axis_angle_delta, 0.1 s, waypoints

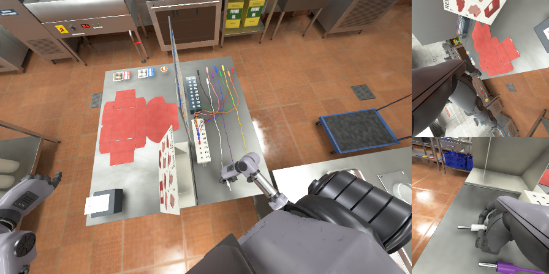R 170 -158 -3, -37 20 -90, 58 81 -6, 0, tips 14 35 107, 22 56 109, 5 44 67, -11 40 60, -27 38 55. L 545 431 353, 76 41 -49, -28 90 33, 71, tips 15 12 123, 26 -104 124, 5 -44 74, -11 -40 66, -27 -37 59. Base. Head -34 69. Camera 206 -32 843, 30 -20 -93, -57 -82 0

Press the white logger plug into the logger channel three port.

right position: 1.3 0.3 2.8; rotation: 0.87 0.49 0.12 0.1; thumb: 0.4 1.2 -0.6; index: -0.1 -1.1 -0.7; middle: 0.0 0.0 -0.4; ring: 0.0 0.1 -0.3; little: 0.0 0.1 -0.2
left position: 0.0 0.0 0.1; rotation: -0.90 0.19 0.40 0.3; gripper: 7.3; thumb: 0.0 0.0 0.0; index: 0.0 -0.1 0.0; middle: 0.0 0.0 0.0; ring: 0.0 0.1 0.0; little: 0.0 0.0 0.0
base: 0.0 0.0 0.0
head: 0.7 -0.1
